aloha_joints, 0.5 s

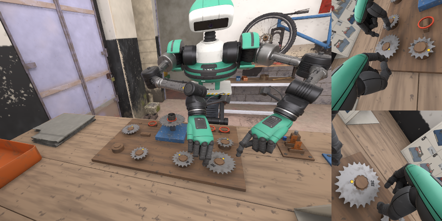R joints 85 15 -79 69 48 -63 38, 663 12 60, 5 -8 -100, 94 33 2, 20, tips 15 22 124, 15 71 125, 7 44 74, -10 40 67, -22 39 60. L joints 82 50 -76 84 96 -56 -29, 598 184 55, 0 0 -100, -57 82 0, 0, tips 33 -78 94, 29 -110 121, 6 -40 64, -10 -38 59, -22 -37 54. Torso joints 216. Base. Camera 1054 43 421, -85 -31 -43, -29 95 -10
[1.438, 0.880, -1.333, 1.459, 1.682, -0.974, -0.500, 0.00, 0.033, -0.078, 0.094, 0.029, -0.110, 0.121, 0.006, -0.040, 0.064, -0.010, -0.038, 0.059, -0.022, -0.037, 0.054, 1.489, 0.254, -1.378, 1.206, 0.838, -1.106, 0.663, 0.21, 0.015, 0.022, 0.124, 0.015, 0.071, 0.125, 0.007, 0.044, 0.074, -0.010, 0.040, 0.067, -0.022, 0.039, 0.060, 0.216, 0.000, 0.000, 0.000]

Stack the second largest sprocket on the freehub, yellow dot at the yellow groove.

[1.407, 0.853, -1.341, 1.428, 1.663, -0.945, -0.507, 0.00, 0.033, -0.078, 0.094, 0.029, -0.110, 0.121, 0.006, -0.040, 0.064, -0.010, -0.037, 0.059, -0.022, -0.037, 0.054, 1.454, 0.239, -1.388, 1.175, 0.813, -1.063, 0.659, 0.22, 0.015, 0.022, 0.124, 0.015, 0.071, 0.125, 0.006, 0.044, 0.074, -0.010, 0.040, 0.067, -0.021, 0.039, 0.060, 0.216, 0.000, 0.000, 0.000]
